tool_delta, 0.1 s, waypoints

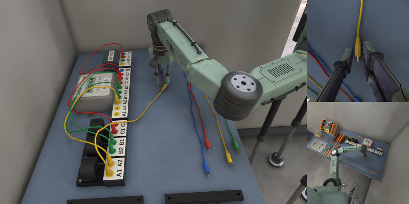R 11 563 748, 3 100 6, -89 0 45, 18. Base. Camera 617, -4 68 73, 100 6 0

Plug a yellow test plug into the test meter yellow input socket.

R503502532499500500500 B500500500
